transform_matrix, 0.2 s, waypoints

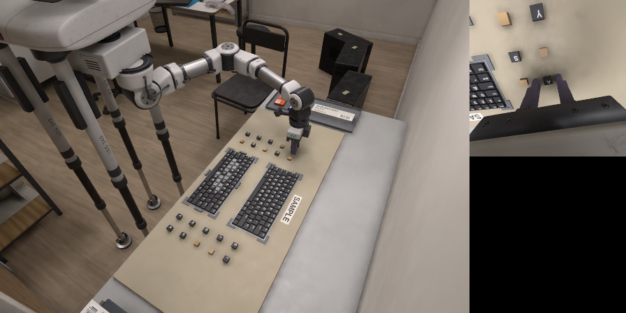R 758 174 31, 0 0 -100, 0 100 0, 32. Base. Camera 921 -640 807, -33 62 -71, 91 42 -5
matrix: -1.000 0.004 0.003 0.758 0.004 1.000 -0.001 0.174 -0.003 -0.001 -1.000 0.031; gripper: 0.032
base: 0.000 0.000 0.000

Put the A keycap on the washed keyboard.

gripper: 0.015
